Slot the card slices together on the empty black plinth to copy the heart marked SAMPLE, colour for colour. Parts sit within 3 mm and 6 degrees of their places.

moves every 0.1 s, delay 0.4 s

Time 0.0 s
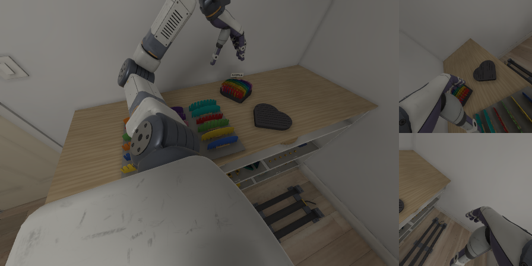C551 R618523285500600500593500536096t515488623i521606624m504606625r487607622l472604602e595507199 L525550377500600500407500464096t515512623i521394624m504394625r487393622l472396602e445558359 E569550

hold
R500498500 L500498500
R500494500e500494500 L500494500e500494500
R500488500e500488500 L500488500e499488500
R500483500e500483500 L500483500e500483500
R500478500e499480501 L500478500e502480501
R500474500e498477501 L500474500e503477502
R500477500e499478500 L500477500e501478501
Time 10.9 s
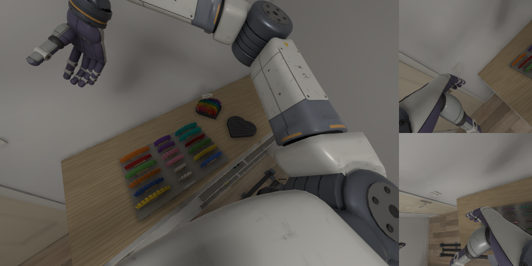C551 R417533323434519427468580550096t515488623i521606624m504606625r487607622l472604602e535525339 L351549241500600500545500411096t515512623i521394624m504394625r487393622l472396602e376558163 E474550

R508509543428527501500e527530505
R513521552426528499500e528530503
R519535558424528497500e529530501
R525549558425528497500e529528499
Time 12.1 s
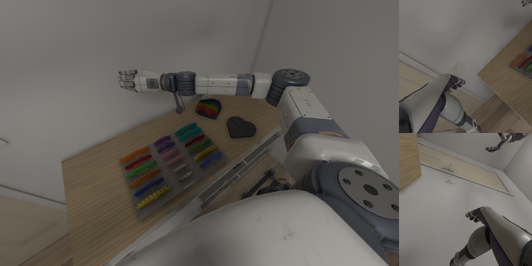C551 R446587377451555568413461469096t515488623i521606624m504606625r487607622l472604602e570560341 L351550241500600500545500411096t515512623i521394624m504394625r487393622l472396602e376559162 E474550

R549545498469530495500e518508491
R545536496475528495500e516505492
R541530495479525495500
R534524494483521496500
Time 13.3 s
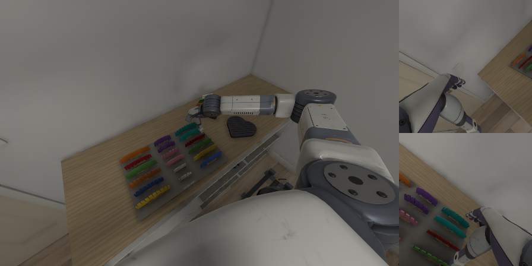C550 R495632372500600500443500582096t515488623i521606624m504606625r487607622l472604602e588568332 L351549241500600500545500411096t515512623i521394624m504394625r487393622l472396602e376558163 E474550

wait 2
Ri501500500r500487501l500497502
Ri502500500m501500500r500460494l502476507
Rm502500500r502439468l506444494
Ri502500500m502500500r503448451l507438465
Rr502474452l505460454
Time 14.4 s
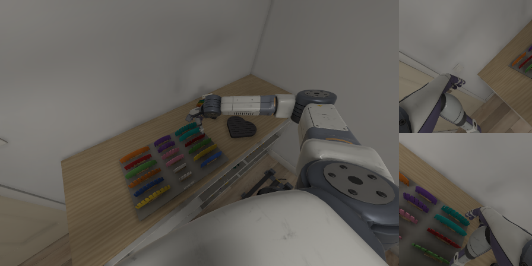C550 R495632372500600500443500582096t515488623i524605624m506606625r490540577l479538576e589568332 L351549241500600500545500411096t515512623i521394624m504394625r487393622l472396602e376558163 E474550

Rt498520503i499486503m498486501r500501500l501500500
Rt497533503i500486503m499486500
Rt499530501i500486502m499488500
Rt502529498i500486501m500489500
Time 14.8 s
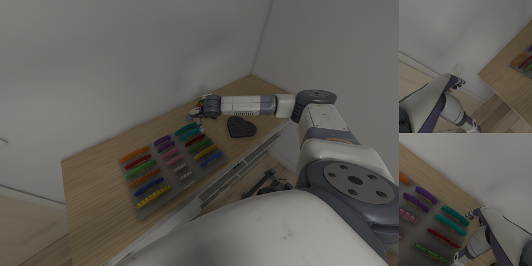C550 R495632372500600500443500582096t516491624i522603625m505602626r490541567l478538563e588568332 L351549241500600500545500411096t515512623i521394624m504394625r487393622l472396602e376558163 E474550

Ri500486501m500490501
Ri499486499m500490500
Rm500490500
Rt500501500m500490499
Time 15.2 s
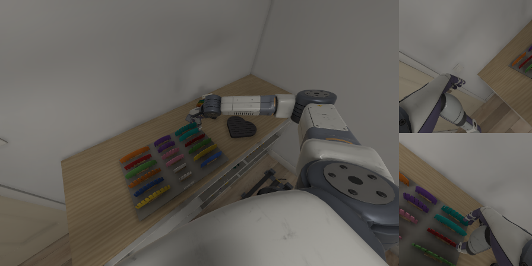C550 R495632372500600500443500582045t513526626i522586628m503585626r490541567l479538563e588568332 L351549241500600500545500411096t515512623i521394624m504394625r487393622l472396602e376558163 E474550

Ri500495498m501490499
Ri500494498
hold
Rm500499500
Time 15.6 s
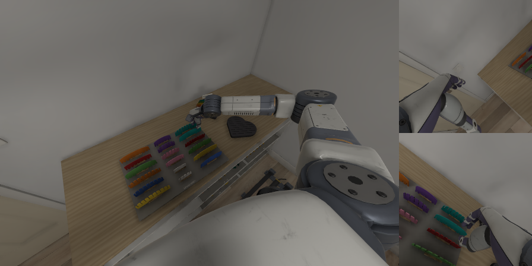C550 R495632372500600500443500582022t515535624i521572627m504573626r490541567l479538563e588568332 L351549241500600500545500411096t515512623i521394624m504394625r487393622l472396602e376558163 E474550

R500506500
R499516500
R499526500
R500534501500499500500
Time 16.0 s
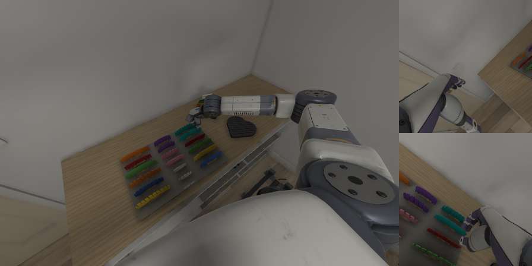C550 R495632372500600500443500582016t515535624i521566625m504566625r490541567l479538563e588568332 L351549241500600500545500411096t515512623i521394624m504394625r487393622l472396602e376558163 E474550

R500533501
R499526500
R500515500
hold
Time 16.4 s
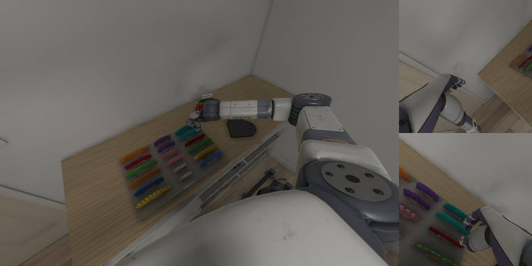C550 R495645372500600500443500582016t515535624i521566625m504566625r490541567l479538563e587573332 L351549241500600500545500411096t515512623i521394624m504394625r487393622l472396602e376558163 E474550

hold
hold
hold
R500507500499500500500
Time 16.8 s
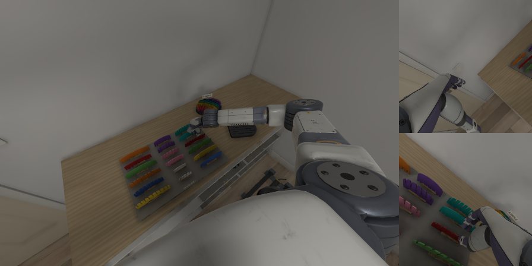C550 R495650372500600500443500582016t515535624i521566625m504566625r490541567l479538563e585576331 L351549241500600500545500411096t515512623i521394624m504394625r487393622l472396602e376558163 E474550

R500514500
R500516500
R500515500
R499512500
R499510501
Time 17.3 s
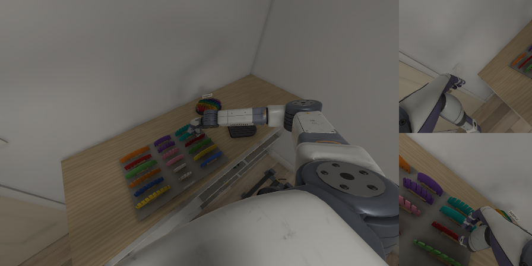C550 R494654372500600499443501582016t515535624i521566625m504566625r490541567l479538563e585578331 L351549241500600500545500411096t515512623i521394624m504394625r487393622l472396602e376558163 E474550

R500506501
hold
hold
hold
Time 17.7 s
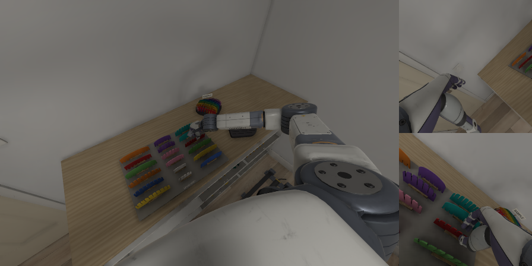C550 R494658373500600499443501582016t515535624i521566625m504566625r490541567l479538563e583580331 L351549241500600500545500411096t515512623i521394624m504394625r487393622l472396602e376558163 E474550

Rt501508499i501495500m499496501
Ri501493499
Ri500493498m500495500
Rt500504499i499492498m500494499
Rt500506498i499493498m500494498
Rt499508497i500494498m500494498
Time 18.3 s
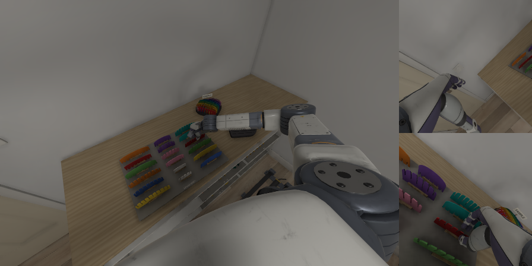C550 R494659373500600499443501582008t516540624i522562625m503563626r490541567l479538563e583581331 L351549241500600500545500411096t515512623i521394624m504394625r487393622l472396602e376558163 E474550

Rt500510496i500493497m501494498
Rt500511496i500493497
Rt500511496m501495499
Rt500512495i499493497m500495498
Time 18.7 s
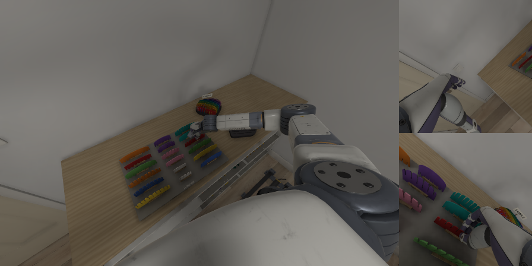C550 R494659373500600499443501582000t516541624i521555623m504557625r490541567l479538563e583581331 L351549241500600500545500411096t515512623i521394624m504394625r487393622l472396602e376558163 E474550

Rt500513495m500494498
Rt500515494m500494497
R500498500
R500493500
R501486501e503491502
R506477501500502500500e509485501
R515471502499504499500
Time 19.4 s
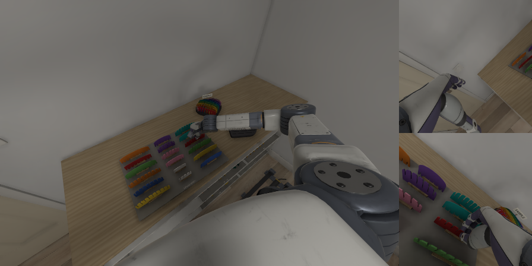C550 R494659373500600499443501582000t515542623i521554623m504554625r490541567l479538563e583580331 L351549241500600500545500411096t515512623i521394624m504394625r487393622l472396602e376558163 E474550

R532476506499506499500
R548485510499509498500
R557493511498510498500
R560496512498511498500
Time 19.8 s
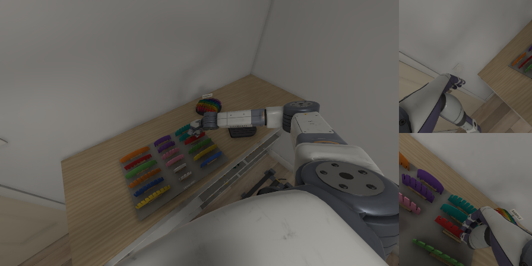C551 R496651373500600499444501583000t515543623i521555623m504554625r490541567l479538563e587575331 L351549241500600500545500411096t515512623i521394624m504394625r487393622l472396602e376558163 E474550

R559498511498511498500
R559497512498511497500
R558497511498510497500
R559497512499510497500
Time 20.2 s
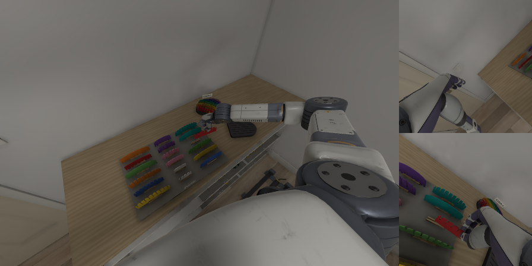C550 R520645378503600497458504591000t515543623i521555623m504554625r490541567l479538563e601569323 L351549241500600500545500411096t515512623i521394624m504394625r487393622l472396602e376558163 E474550

R559498512499511498500
R558498511498511498500
R554497510498510498500
R544497509499508498500
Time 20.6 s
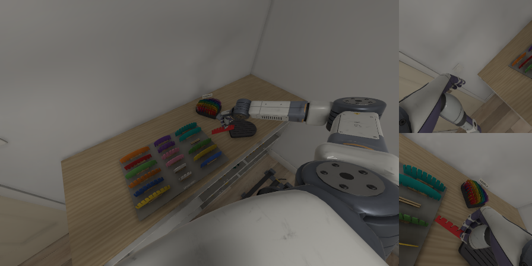C550 R543644382506600494471508595000t515543623i521555623m504554625r490541567l479538563e611563315 L351549241500600500545500411096t515512623i521394624m504394625r487393622l472396602e376558163 E474550

R534498507500506498500
R522499505500504499500
R512500503
R504500501
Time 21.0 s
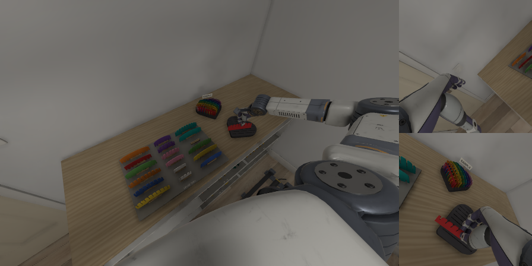C550 R567643387507599491486510599000t515543623i521555623m504554624r490541567l479538563e617559308 L351549241500600500545500411096t515512623i521394624m504394625r487393622l472396602e376558163 E474550

hold
hold
R499511498504497497500
R499522496508494495500
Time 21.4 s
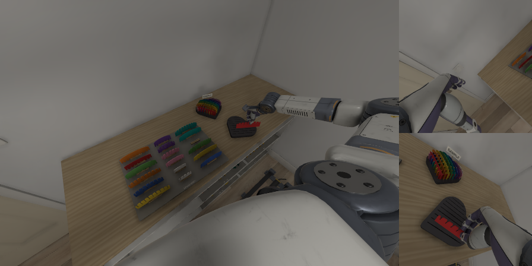C550 R576642388508599490491511599000t515543623i521555623m504554624r490541567l479538563e618558307 L351549241500600500545500411096t515512623i521394624m504394625r487393622l472396602e376558163 E474550

R499525496506495496500
R500522499502498497500e495505507
R501513500
R500504501
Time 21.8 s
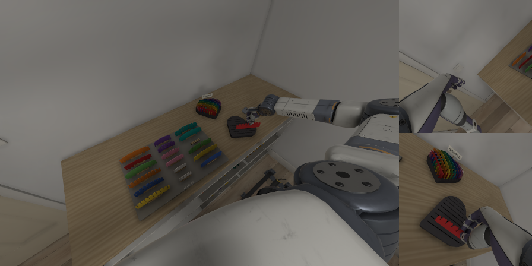C550 R576647388512599496487505599000t515543623i521555623m504554624r490541567l479538563e618559307 L351549241500600500545500411096t515512623i521394624m504394625r487393622l472396602e376558163 E474550

hold
hold
hold
R500503500
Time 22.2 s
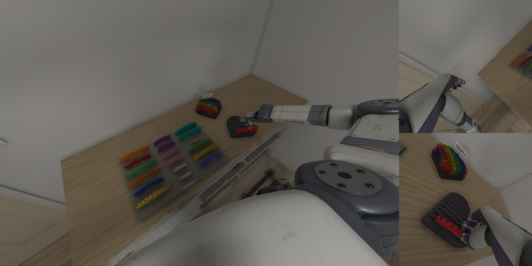C551 R576653388515599498486504599000t515543623i521555623m504554624r490541567l479538563e616560309 L351549241500600500545500411096t515512623i521394624m504394625r487393622l472396602e376558163 E474550

R500505501
R499504501
R498502501
R497501501501501500500
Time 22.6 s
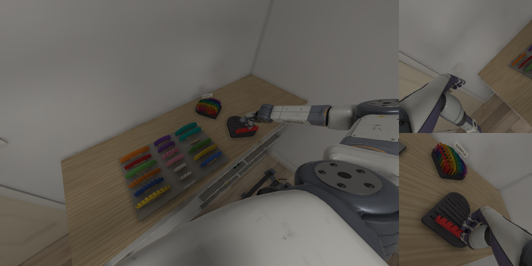C550 R576653388514599498486504599000t515543623i521555623m504554624r490541567l479538563e616560309 L351549241500600500545500411096t515512623i521394624m504394625r487393622l472396602e376558163 E474550

R496500501
R496500500502500500500
R496501500502499500500
R496501500502499500500
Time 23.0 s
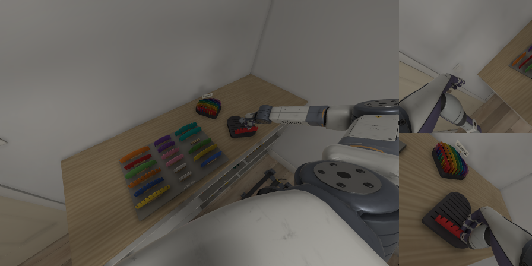C550 R575654388514599499487503599000t515543623i521555623m504554624r490541567l479538563e615561310 L351549241500600500545500411096t515512623i521394624m504394625r487393622l472396602e376558163 E474550

R496500500502500500500
R496500498503500501500
R497501496503499502500
R497502497502499503500
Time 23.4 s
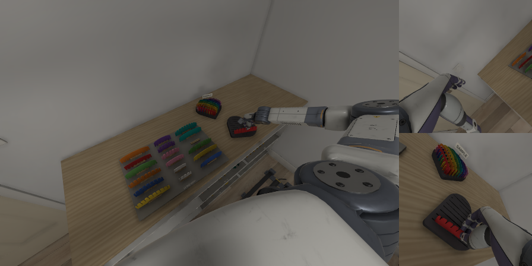C550 R573655388514599502486500599000t515542623i521555623m504554625r490541567l479538563e615561310 L351549241500600500545500411096t515512623i521394624m504394625r487393622l472396602e376558163 E474550

R497502499501500503500
R499503500500501504500
R501504500499500505500
R502504500499500506500
